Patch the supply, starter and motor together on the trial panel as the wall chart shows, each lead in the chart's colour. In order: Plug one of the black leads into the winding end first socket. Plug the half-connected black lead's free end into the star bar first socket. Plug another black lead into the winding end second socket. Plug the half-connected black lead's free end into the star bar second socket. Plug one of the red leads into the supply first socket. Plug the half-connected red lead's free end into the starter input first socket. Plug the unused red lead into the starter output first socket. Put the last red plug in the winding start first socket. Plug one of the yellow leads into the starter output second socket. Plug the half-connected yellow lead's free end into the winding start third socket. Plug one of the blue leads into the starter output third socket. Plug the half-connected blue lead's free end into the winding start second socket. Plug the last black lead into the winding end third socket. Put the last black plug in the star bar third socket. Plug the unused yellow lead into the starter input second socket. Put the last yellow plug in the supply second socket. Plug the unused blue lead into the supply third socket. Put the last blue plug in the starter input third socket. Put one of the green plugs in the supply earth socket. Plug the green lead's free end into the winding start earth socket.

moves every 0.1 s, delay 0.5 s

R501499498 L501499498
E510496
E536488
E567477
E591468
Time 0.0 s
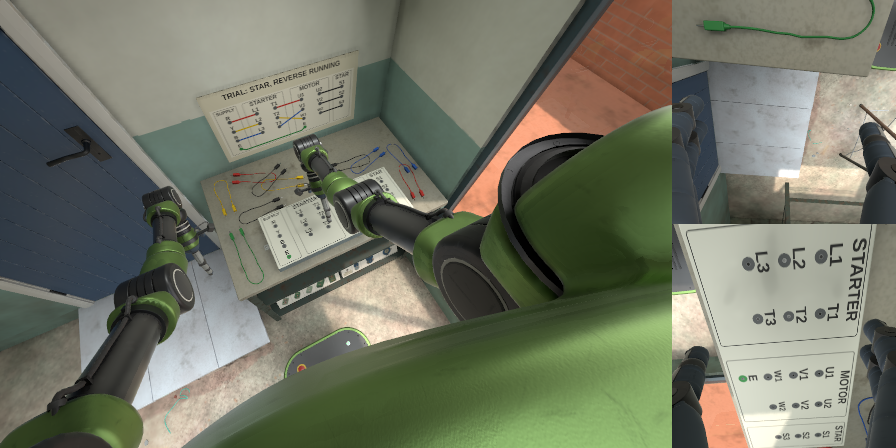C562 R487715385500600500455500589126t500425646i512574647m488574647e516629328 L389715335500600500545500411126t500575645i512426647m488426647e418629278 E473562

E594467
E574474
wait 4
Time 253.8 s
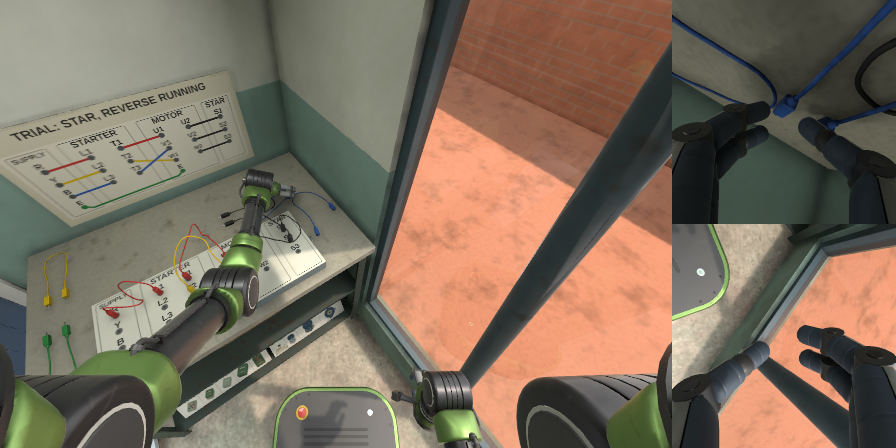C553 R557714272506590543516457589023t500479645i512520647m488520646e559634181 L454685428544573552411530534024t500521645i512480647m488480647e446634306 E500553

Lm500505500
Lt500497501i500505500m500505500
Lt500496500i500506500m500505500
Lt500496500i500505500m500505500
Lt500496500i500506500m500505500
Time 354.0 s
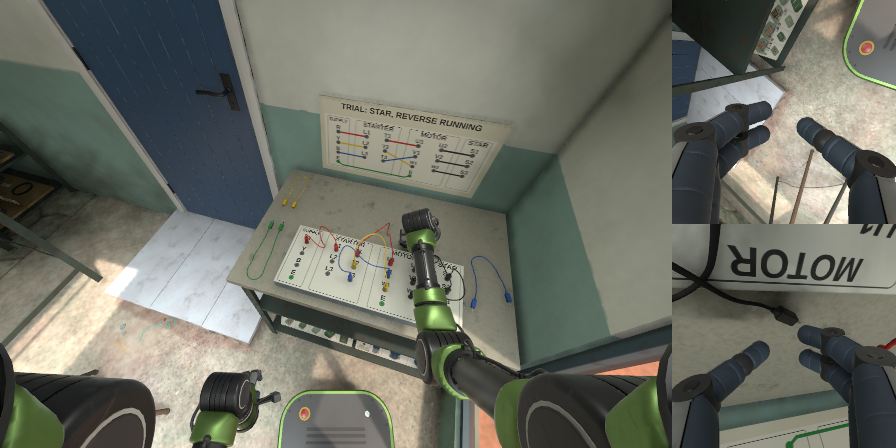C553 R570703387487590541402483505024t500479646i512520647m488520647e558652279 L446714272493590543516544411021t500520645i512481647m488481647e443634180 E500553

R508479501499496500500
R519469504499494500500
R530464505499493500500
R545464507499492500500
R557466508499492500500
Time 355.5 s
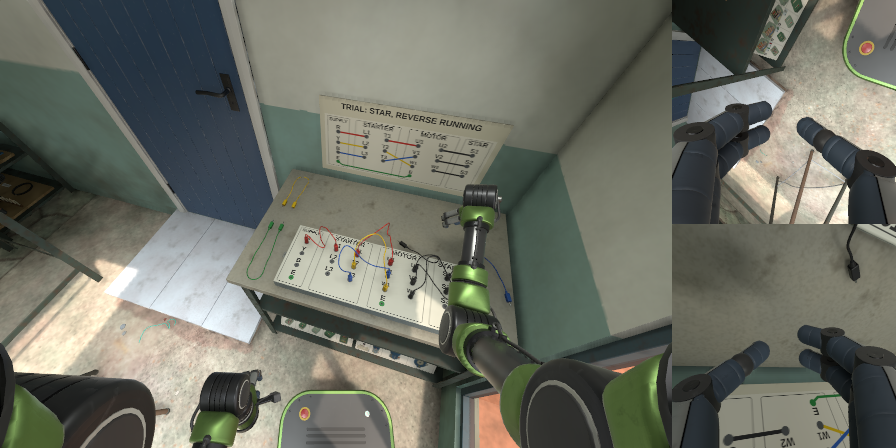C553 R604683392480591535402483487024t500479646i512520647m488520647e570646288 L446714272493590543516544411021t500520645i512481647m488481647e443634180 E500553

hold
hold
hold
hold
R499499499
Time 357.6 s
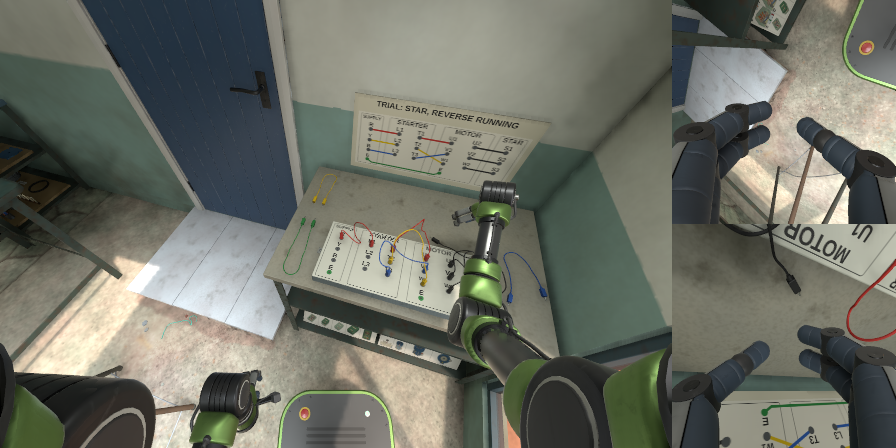C553 R612681393478592533403484480024t500479646i512520647m488520647e577643292 L447714272494590543516544411021t500520645i512481647m488481647e445634181 E500553

hold
hold
R498509499501500499500
R501523499502500499500
R502539499501500500500
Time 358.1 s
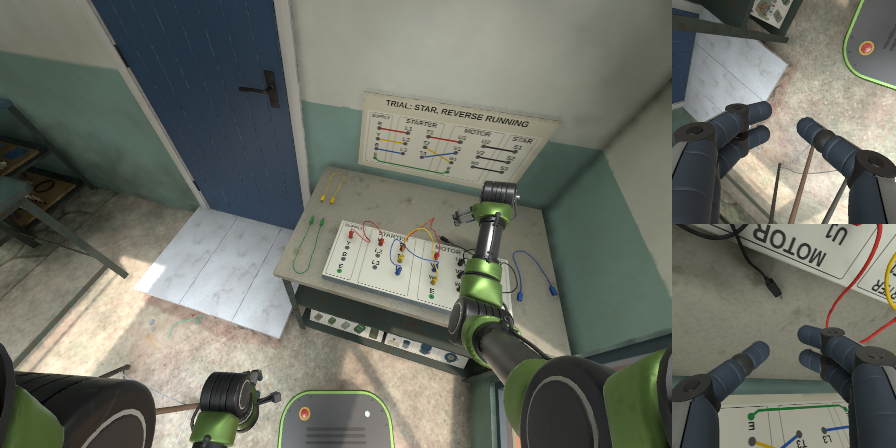C553 R611682393477592533403483480024t500479646i512520647m488520647e575643292 L446714272493590543516544411021t500520645i512481647m488481647e442634180 E500553

R501547499499500500500
R499545499
R498538500499500500500
R498524500
hold
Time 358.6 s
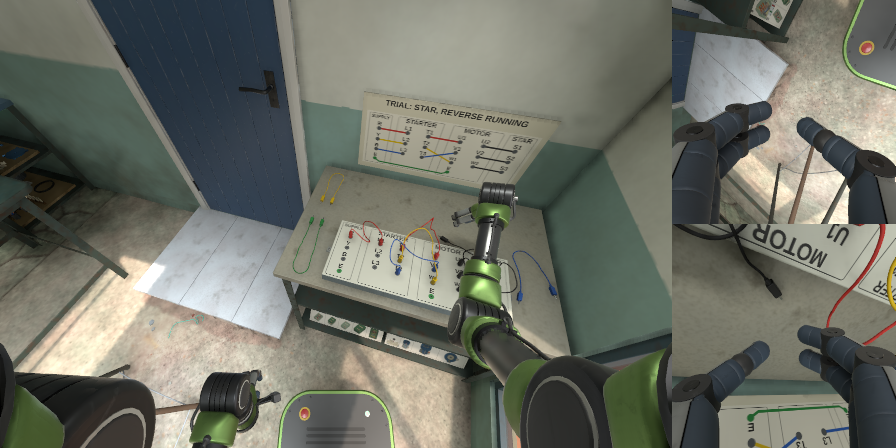C553 R611686393478592534403484480024t500479646i512520647m488520647e575644291 L446714272493590543516544411021t500520645i512481647m488481647e443634180 E500553

hold
hold
hold
hold
hold
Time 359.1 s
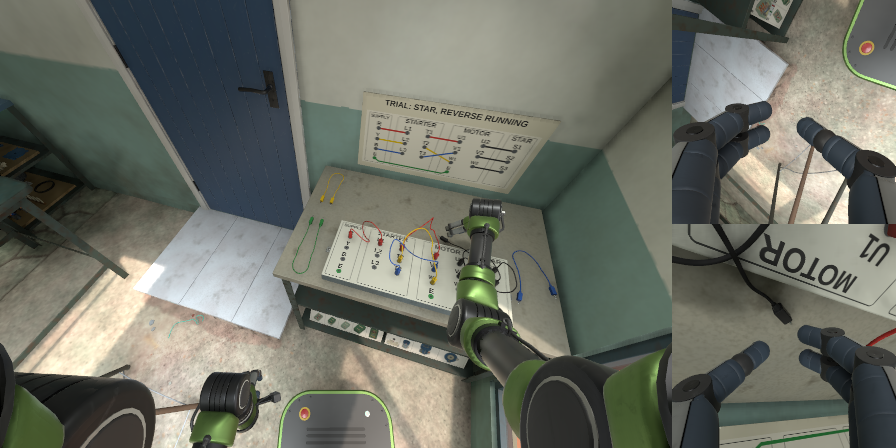C553 R611700393477592532404483480024t500479646i512520647m488520647e575644291 L446714272493590543516544411021t500520645i512481647m488481647e443634180 E500553

R498507501
R496515504
R495522506500500499500
R494524506
R495523505
R495521504
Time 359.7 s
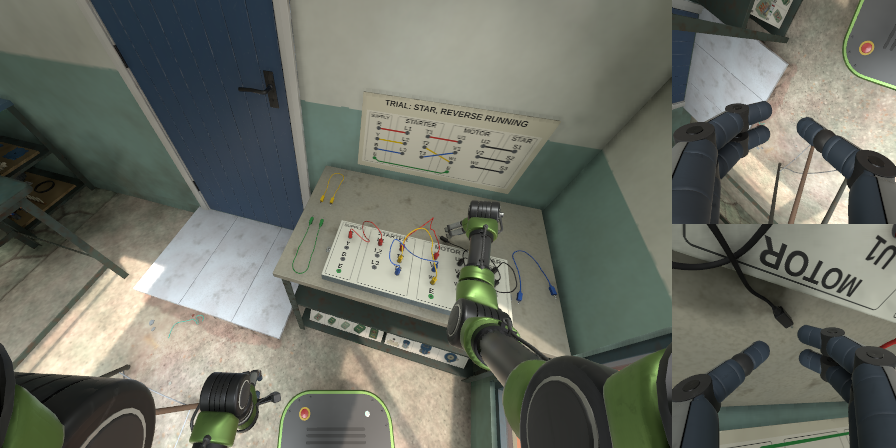C553 R611701393477592532403484480024t500479646i512520647m488520647e575644291 L446714272493590543516544411021t500520645i512481647m488481647e443634180 E500553

R497518503
R498514502
R498509501
R499504500
hold
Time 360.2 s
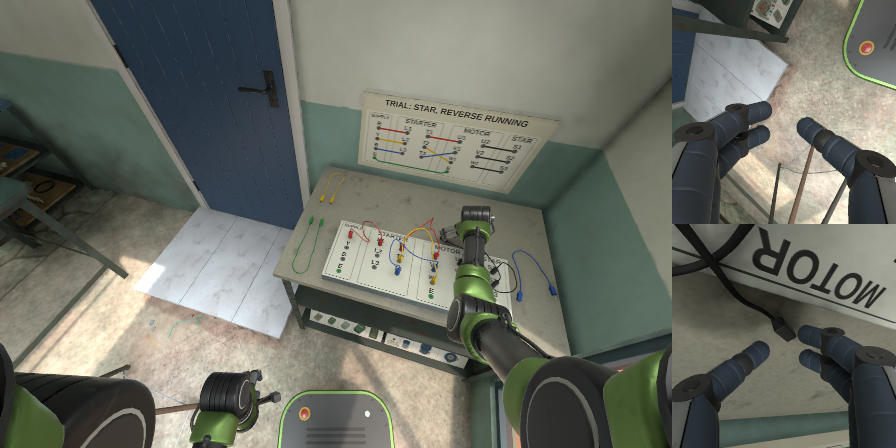C553 R609710395478592532403484480024t500479646i512520647m488520647e575642293 L446714272493590543516544411021t500520645i512481647m488481647e443634180 E500553

Rt500504500i500495500m500496500
Rt500505500i500494500m500495500
Rt500505500i500494500m500495500
Rt500505500i500494500m500495500
Rt500505500i500494500m500495500
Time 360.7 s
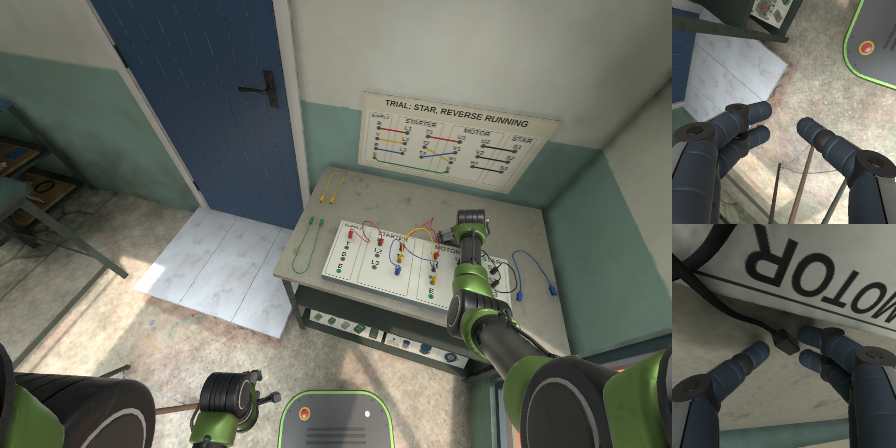C553 R608715396478592532403484480024t500479646i512520647m488520647e575641295 L446714272493590543516544411021t500520645i512481647m488481647e443634180 E500553

Rt500505500i500494500m500495500
Rt500501500i500494500m500499500
Rt500507497i500494497m500494497
Rt500520490i500485492m500484493
Rt500530481i500477486m500476487
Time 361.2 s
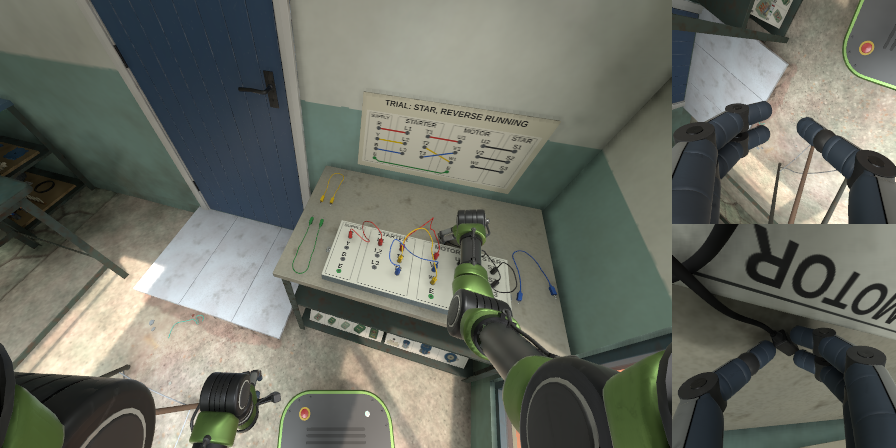C553 R608715396478592532403484480010t500486646i512512647m488514647e575641295 L446714272493590543516544411021t500520645i512481647m488481647e443634180 E500553

Rt500531480i500474485m500474486
R500500499t500528482i500472484
R500501499t500524486i500469483m500473486
Ri500469482
hold
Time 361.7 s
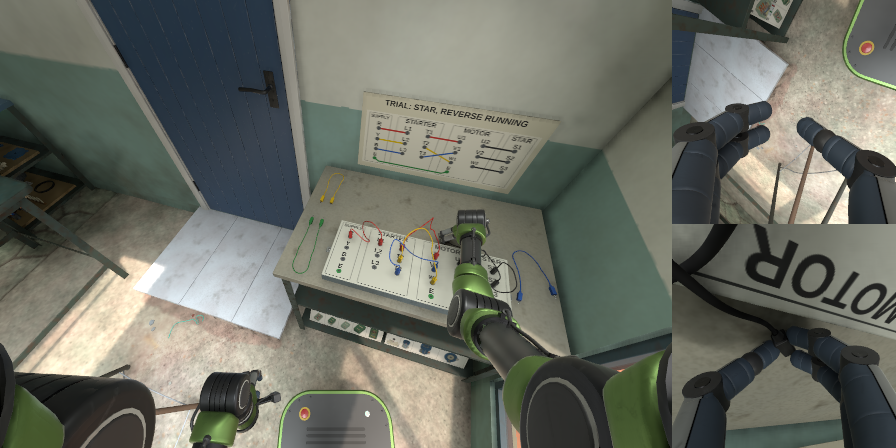C553 R608715396478592532403484480005t500489645i512511647m488512647e575641295 L446714272493590543516544411021t500520645i512481647m488481647e443634180 E500553

hold
hold
hold
R499493500499506501500
R498484500499513504500
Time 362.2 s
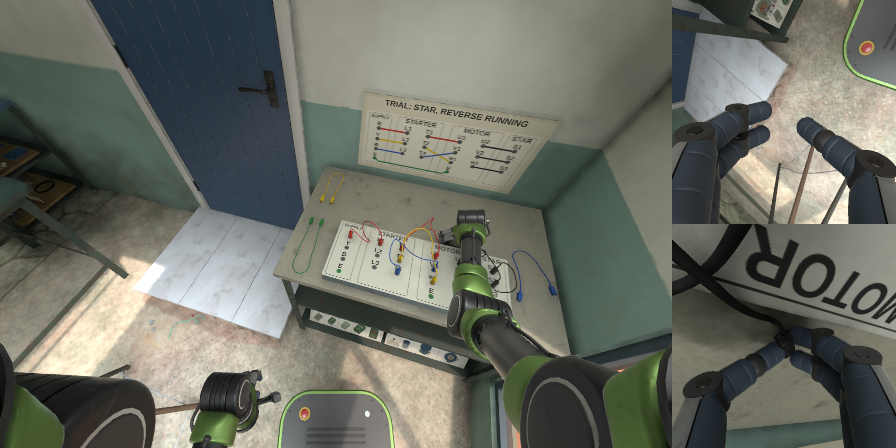C553 R608715396478592533403484480003t500492642i512512647m488512647e575641295 L446714272493590543516544411021t500520645i512481647m488481647e443634180 E500553

R499472499500522508500t500523487i500468482m500473485
R500463497502529512500
R503457493504535517500
R505453490505538522500
R507452485506539526500
R508452482507539529500
R509454476507538531500
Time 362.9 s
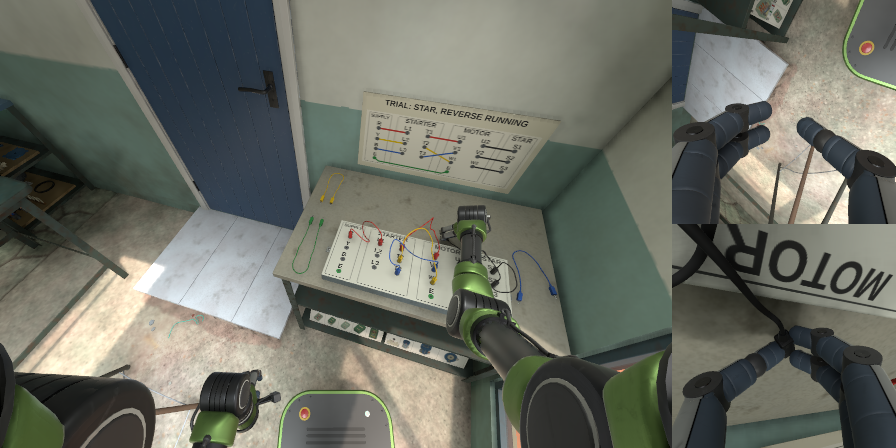C553 R608710396478591535402480493003t500492642i512512647m488512647e575641295 L446714272493590543516544411021t500520645i512481647m488481647e443634180 E500553

R509457471507537532500t500523488i500468481m500473484
R510461466507536533500
R510466461506535534500
R511472457506535535500t500521489m500487493
R510477454505534535500
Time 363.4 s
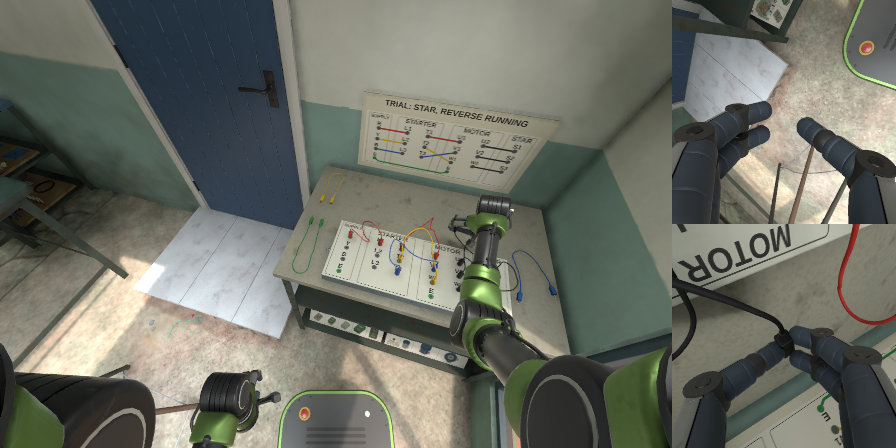C553 R610692393475580554421451536003t500492642i512512647m488512647e576644291 L446714272493590543516544411021t500520645i512481647m488481647e443634180 E500553

R510483451504534536500
R509486449504533536500
R509491448504533537500
R508494449503533537500
R508498450503533537500i500468481
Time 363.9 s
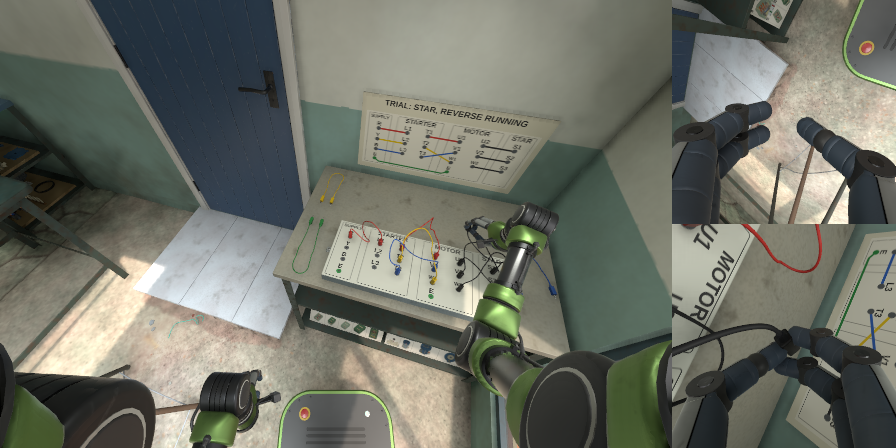C553 R614679380474563573473423557000t500494642i512511647m488498640e579649280 L446714272493590543516544411021t500520645i512481647m488481647e443634180 E500553

R508500451502532537500t500525483i500472485
R509504453501532537500
R510507454500531538500
R511512456499531538500
R512518457497530539500
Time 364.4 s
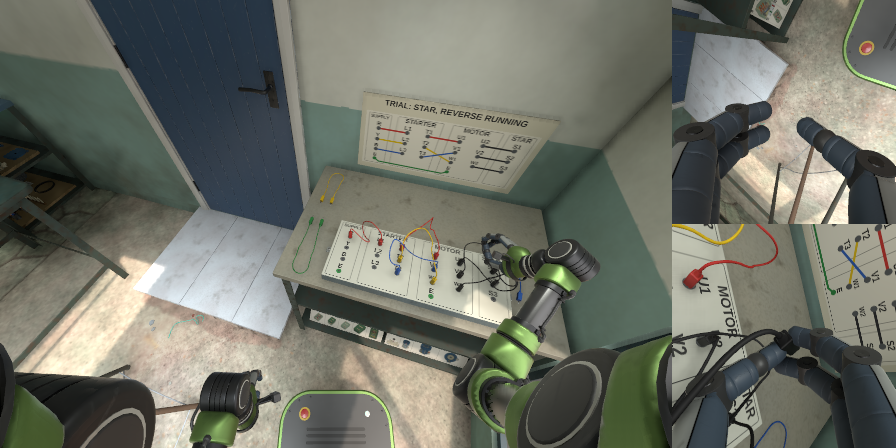C553 R618674361484549586537422551000t500493642i512512647m488498640e576654265 L446714272493590543516544411021t500520645i512481647m488481647e443634180 E500553

R513524458494529540500
R513530459492528540500
R510535460491526541500
R506538461491525541500
R501536466493522538500
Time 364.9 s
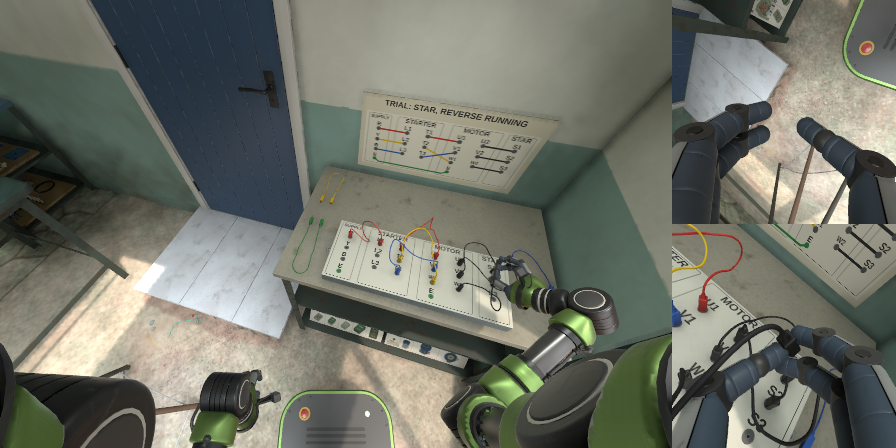C553 R623676344499544590585454524000t500495641i512514648m488498640e568657252 L446714272493590543516544411021t500520645i512481647m488481647e443634181 E500553

R498532473495520534500
R495526480497516527500
R495521487499513520500
R498515495499509512500
R500511502
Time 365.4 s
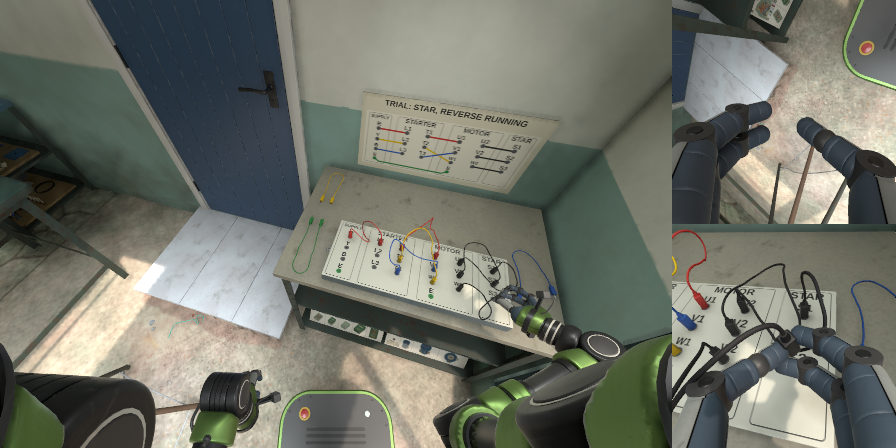C553 R627689328504555584599506492000t500495641i512514648m488498640e563658247 L446714272493590543516544411021t500520645i512481647m488481647e443634181 E500553

R502506510
R504503515500501501500
R505500518
R506500519
R505499517
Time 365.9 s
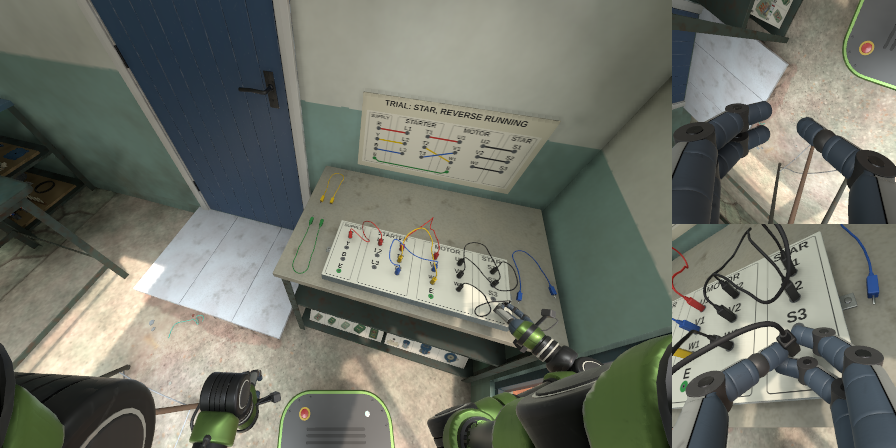C553 R626698322502558581589536473000t500495641i512514648m488498640e560658246 L446714272493590543516544411021t500520645i512481647m488481647e443634181 E500553

R504499513
R502499508
hold
hold
hold
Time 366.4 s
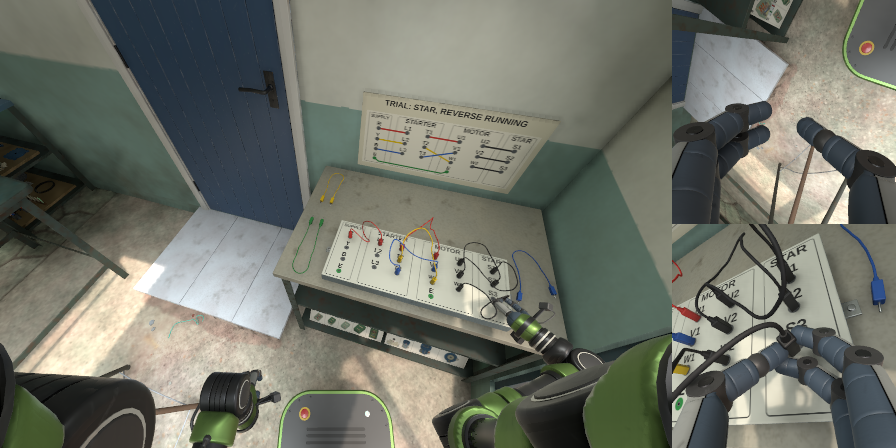C553 R628699328502558581588537472000t500495641i512514648m488498640e563658247 L446714272493590543516544411021t500520645i512481647m488481647e443634181 E500553

hold
hold
hold
R500500501
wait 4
R499500500500500496500
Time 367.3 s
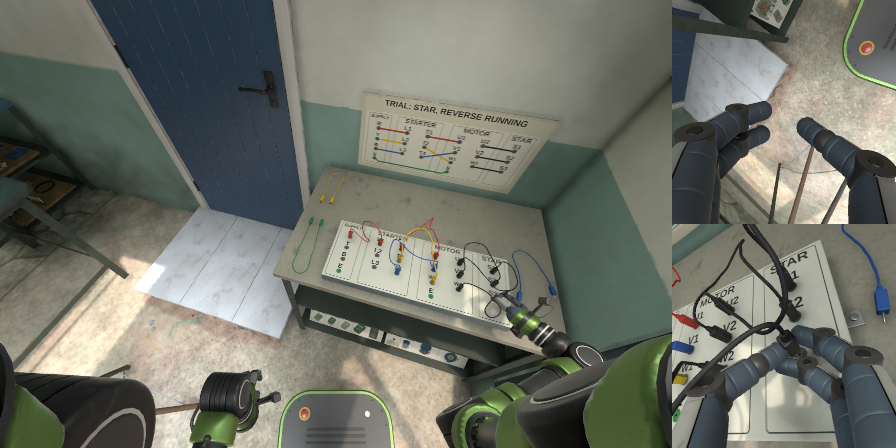C553 R629699330502558581588537471000t500495641i512514648m488498640e565658248 L446714272493590543516544411021t500520645i512481647m488481647e443634181 E500553

R497501501499500492500
R496501501498500488500
R495501501498499487500
R496501502498499486500
R496502502498500487500
R497503501499500490500
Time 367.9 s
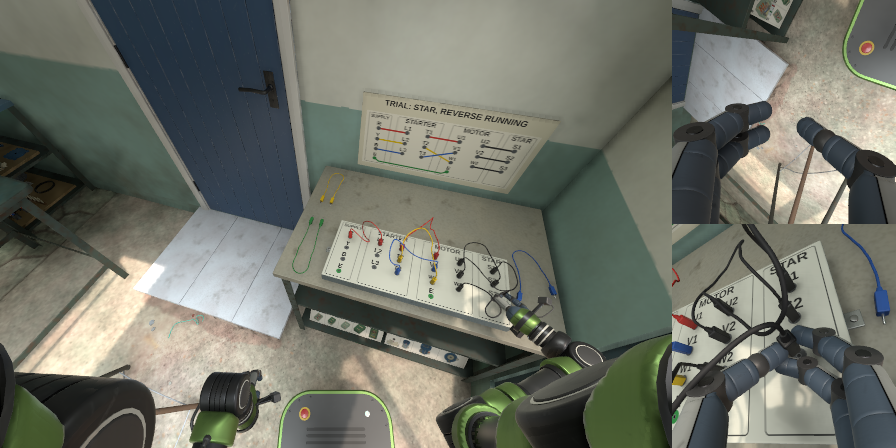C553 R629699331503558581589535471000t500495641i512514648m488498640e565658248 L446714272493590543516544411021t500520645i512481647m488481647e443634181 E500553

R498505500
R499506500
R499507500
R500508500
R499507500
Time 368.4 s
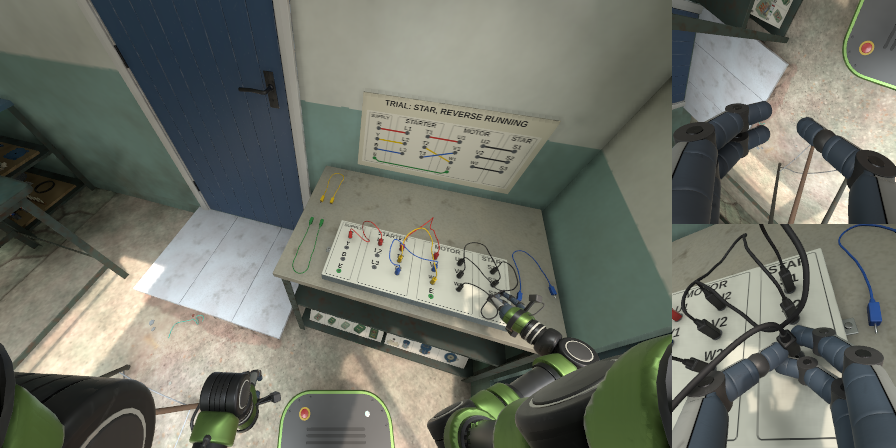C553 R628700332513559580594519471000t500495641i512514648m488498640e561658246 L446714272493590543516544411021t500520645i512481647m488481647e443634181 E500553

R500506500
hold
hold
hold
hold
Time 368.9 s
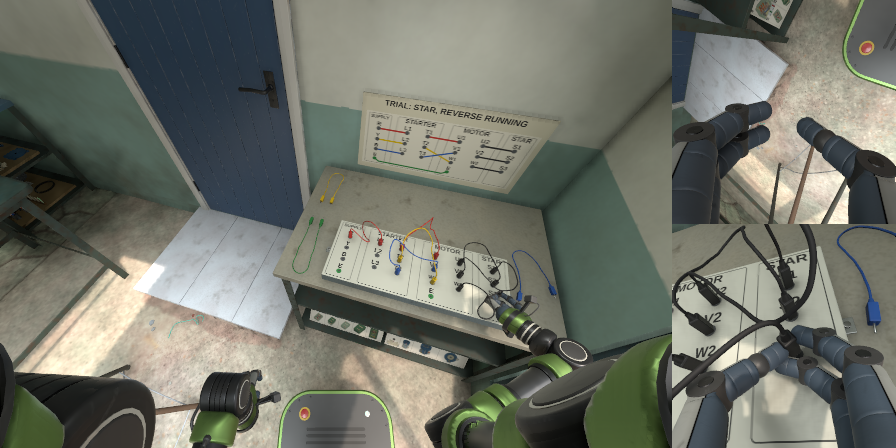C553 R628702332514559580594516471000t500495641i512514648m488498640e559658246 L446714272493590543516544411021t500520645i512481647m488481647e443634181 E500553

hold
R499504501
R499507502
R499510502
R500512502
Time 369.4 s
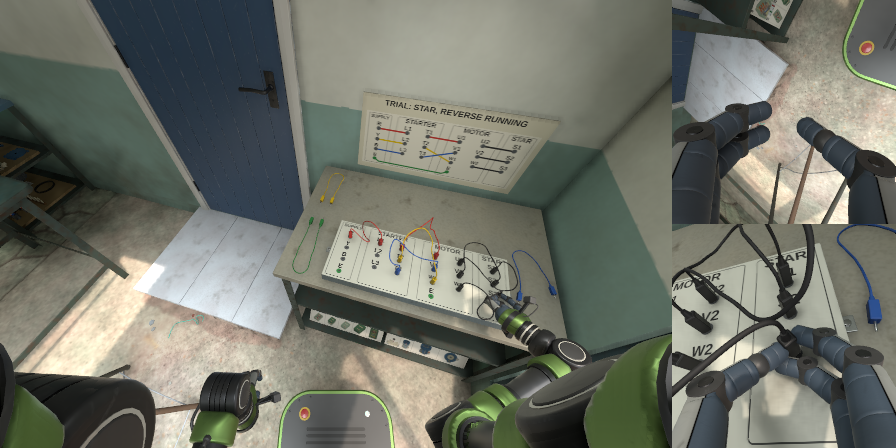C553 R628703332515559580594516471000t500495641i512514648m488498640e560658246 L446714272493590543516544411021t500520645i512481647m488481647e443634181 E500553

R500513502
R500514502
R500512502
R500512502t500523486
R500512502
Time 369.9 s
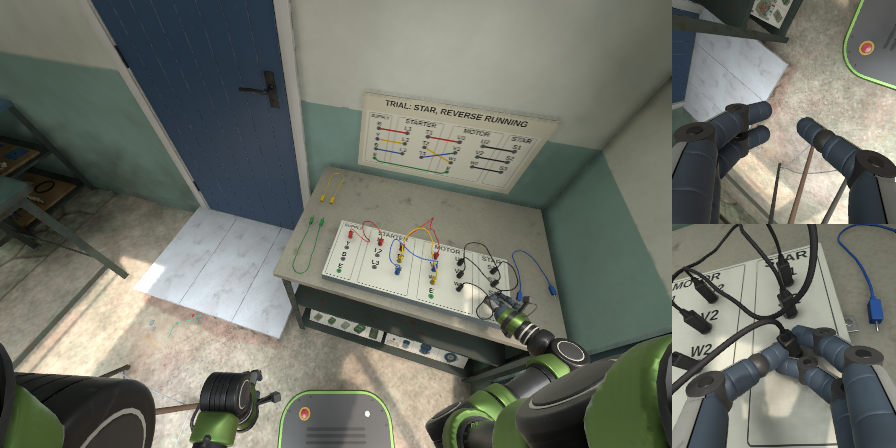C552 R628704332515558580595515471000t500495641i512514648m488498640e560658246 L446714272493590543516544412021t500520645i512481647m488481647e443634181 E500553

hold
hold
hold
R500507500t500520489i500471486m500492496
R500503499t500507497i500484492m500503501
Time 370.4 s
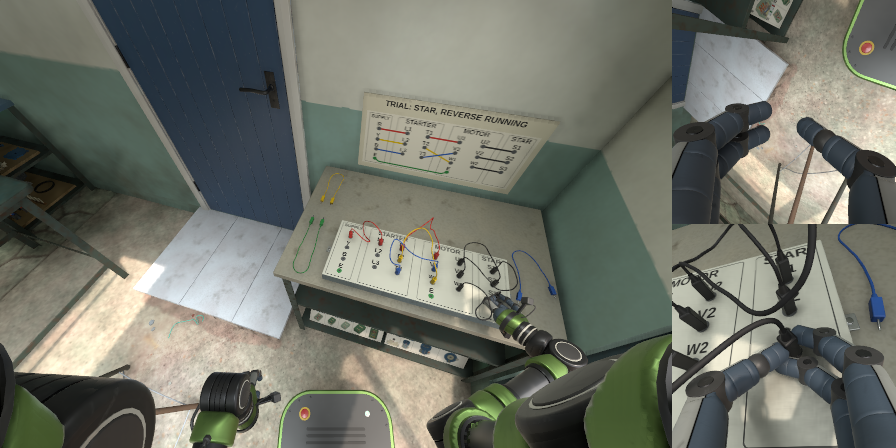C552 R628706333515557581595515472000t500495640i512514648m488498640e561658247 L447714273493590543516544412021t500520645i512481647m488481647e444634182 E500553

R500502499t500491503i500499497m500516505
Rt500485505i500504499m500520506
Rt500483505i500504499m500520507
Rt500490503i500503499m500524508
R501499500m500527508
R502497500m500529508
R503495499m500532508
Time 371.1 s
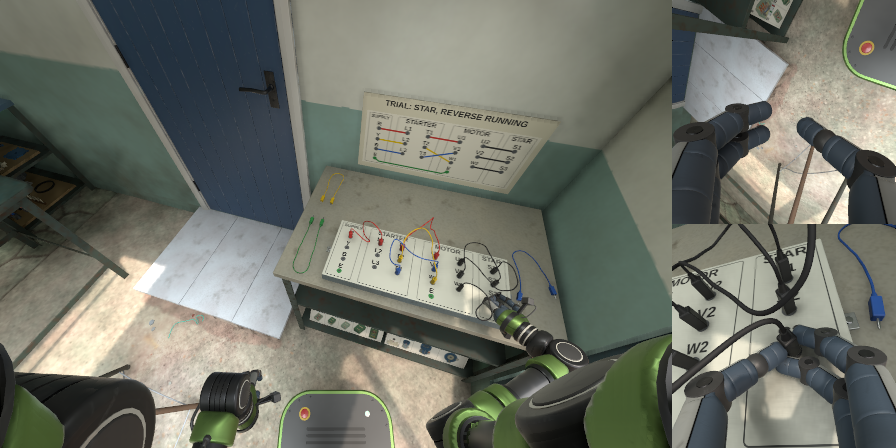C553 R628706332515558580595515471000t500492642i512516647m488499640e560658246 L446714272493590543516544411021t500520645i512481647m488481647e443634181 E500553

R503492497i500496498m500534508
R503486493i500494498m500536508
R501482489m500531506
R498475481i500498501
R495467472i500500501m500489499
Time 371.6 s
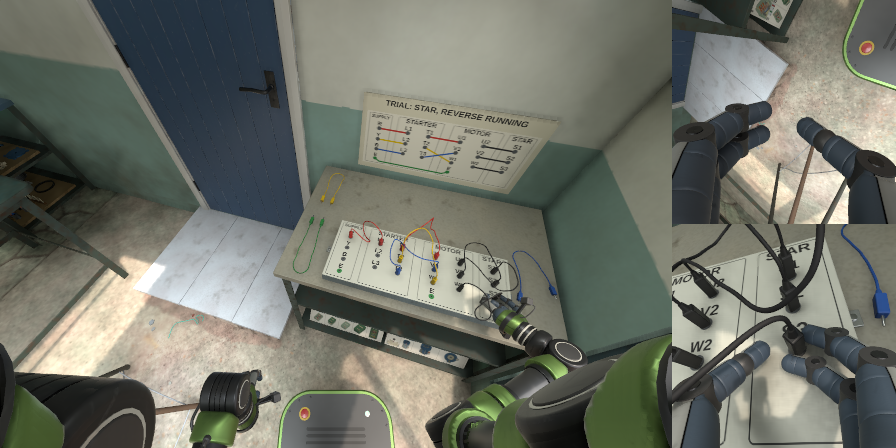C553 R627706332514559580594516472018t500479646i512524647m488505641e560658246 L447714272493590543516544411021t500520645i512481647m488481647e444634181 E500553

R493460465m500480498
R491457462m500479497
R492456461
R494457464499501500500i500501500
R502459478493504502500m500499499
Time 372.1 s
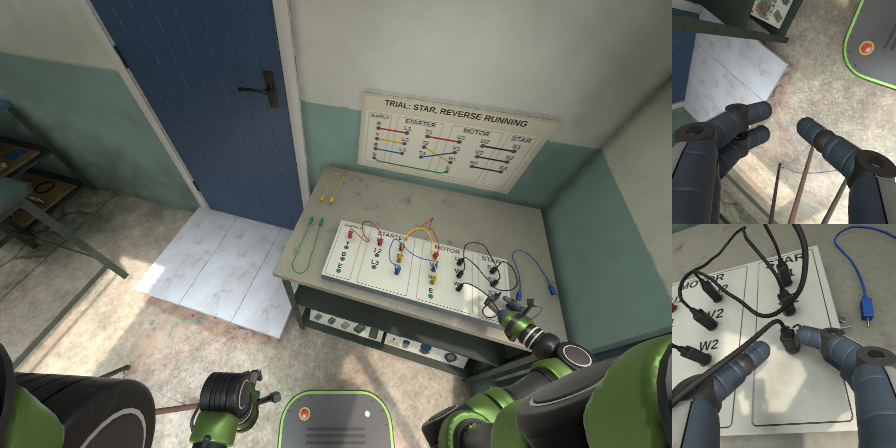C553 R627699328514559580594516471034t500479646i512519646m488542650e557658245 L446714272493590543516544411021t500520645i512481647m488481647e443634181 E500553

R511462496486508504500
R520466515477511503500
R525471528471513501500
R530481540470515496500
R533492549473516492500
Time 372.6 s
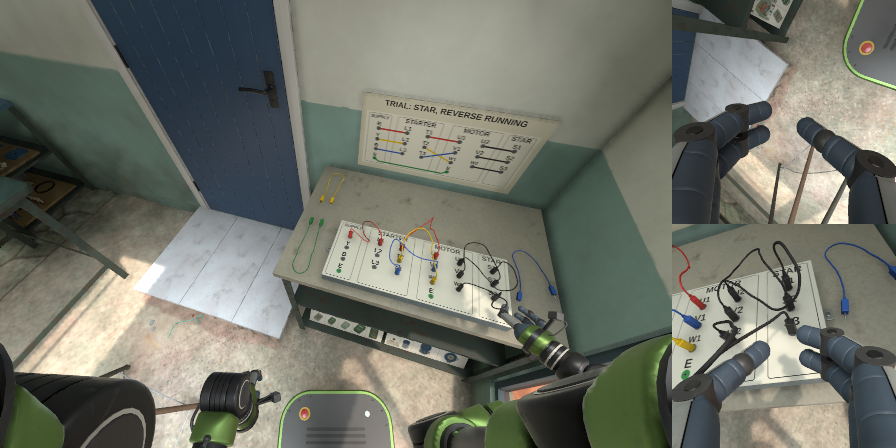C553 R625683314515559579594516470023t500479646i512519647m488520647e550658243 L446714272493590543516544411021t500520645i512481647m488481647e443634181 E500553

R532501550477517488500
R527505545481516486500
R519505533485514487500
R511504521489511489500
R505502511493507493500
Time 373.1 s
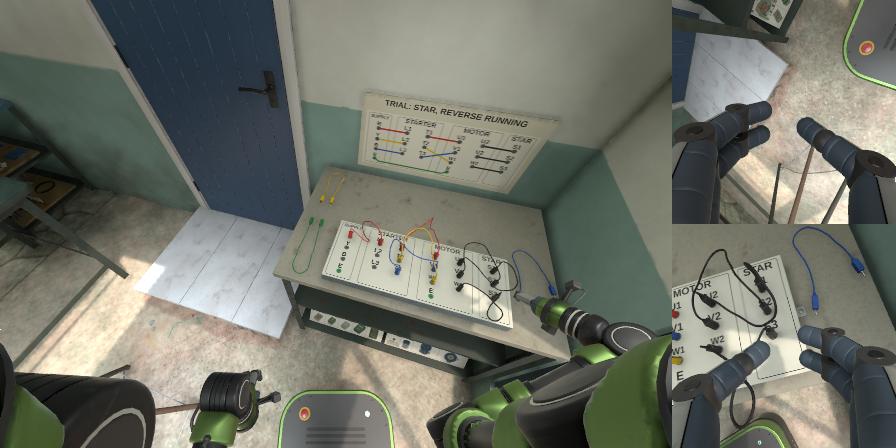C553 R633673320524581554588504453024t500479646i512520647m488520646e560658246 L446714272493590543516544411021t500520645i512481647m488481647e443634181 E500553

hold
hold
R500500500500500499500
hold
hold
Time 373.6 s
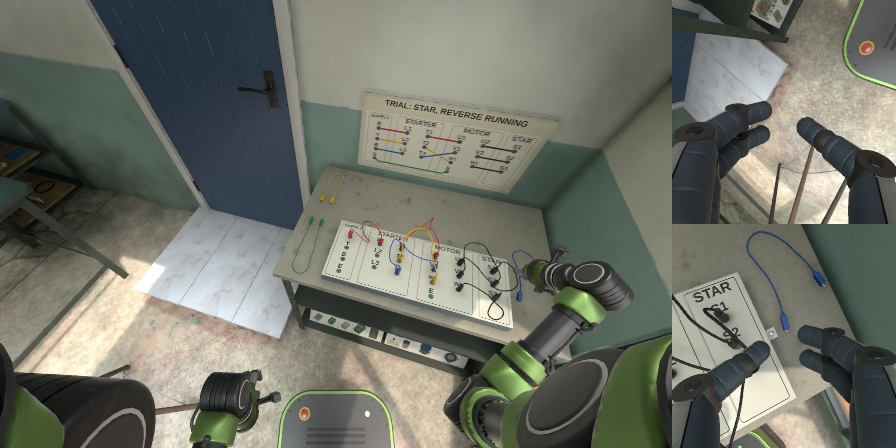C553 R642675334546585526576478439024t500479646i512520647m488520646e570657256 L446714272493590543516544411021t500520645i512481647m488481647e443634180 E500553

B501499500
B505493500
B513481500
B522468500
B529458500
B534453500
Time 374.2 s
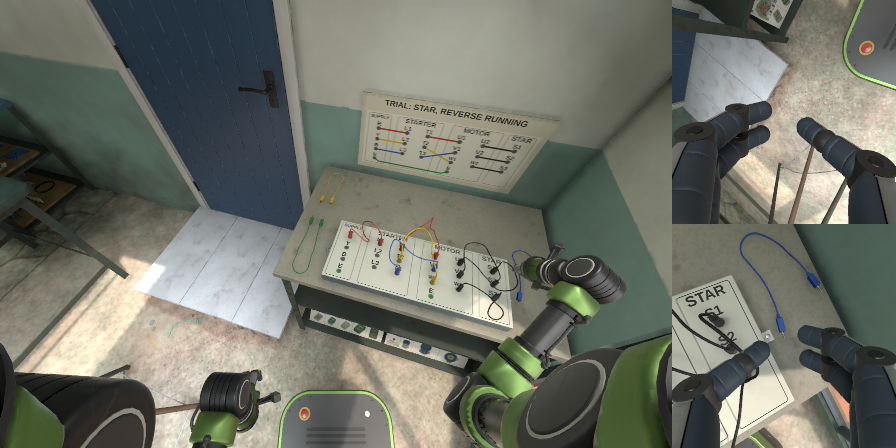C553 R643675334548584525575476438024t500479646i512520647m488520646e570657256 L446714272493590543516544411021t500520645i512481647m488481647e443634181 E500553

B535451500
B533455500
B527462500
B519473500
B510486500
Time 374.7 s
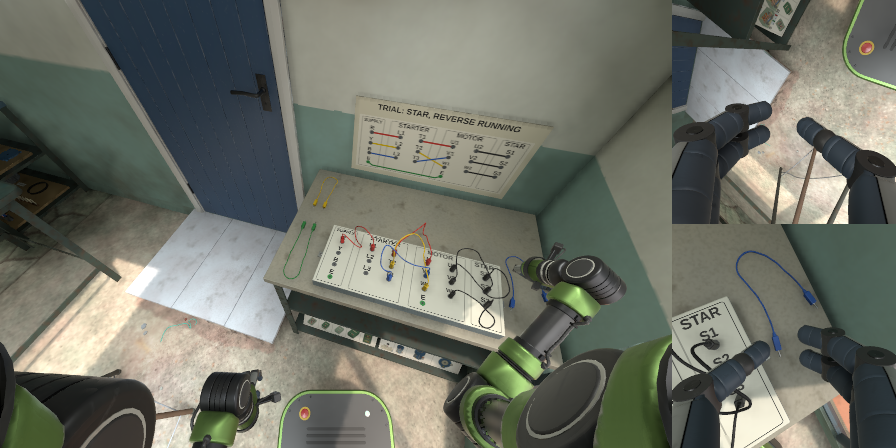C552 R644674335548584525575476438024t500479646i512520647m488520646e572657258 L447714273493590543516544412021t500520645i512481647m488481647e444634182 E500553

hold
hold
hold
hold
hold
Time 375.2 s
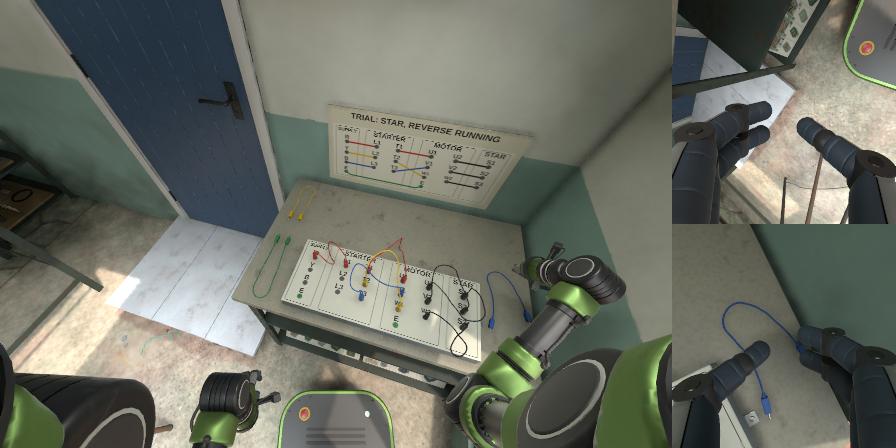C553 R642676334547585525575476438024t500479646i512520647m488520646e568657255 L445714271493590543516543411021t500520645i512481647m488481647e442634179 E500553

hold
hold
hold
hold
R500508506500502497500
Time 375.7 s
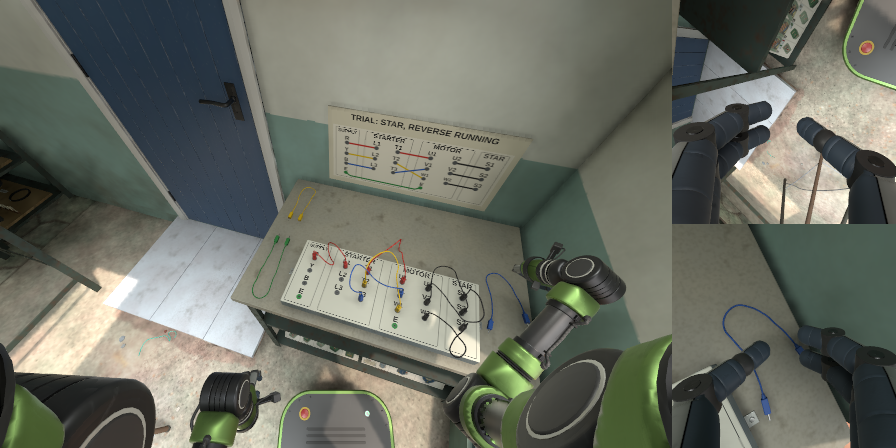C552 R643675335548584525575476438024t500479646i512520647m488520646e571657257 L447714272493590543516544412021t500520645i512481647m488481647e444634181 E500553

R502520513499504493500
R504537522498505491500
R504549527497505491500
R504555527497505491500
R503557524498504491500
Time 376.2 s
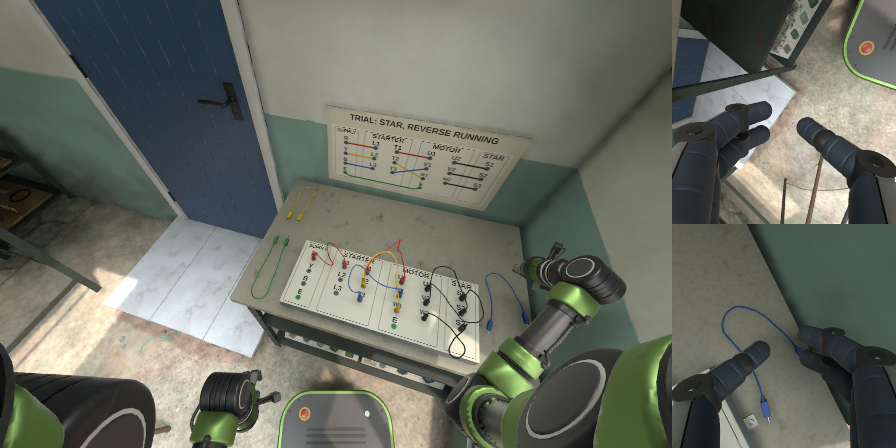C553 R643675334548584525575476438024t500479646i512520647m488520646e570657257 L446714272493590543516544411021t500520645i512481647m488481647e443634181 E500553

R502550517498504492500
R500541510
R500526505499502496500
hold
R499505500500500499500
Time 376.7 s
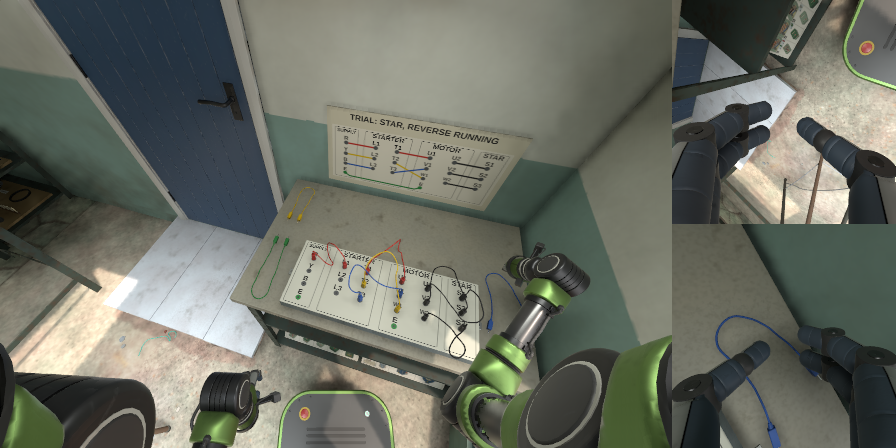C553 R645688342556580520569468435024t500479646i512520647m488520646e569657257 L446714272493590543516544411021t500520645i512481647m488481647e443634180 E500553

hold
hold
hold
R501507500
R501515500
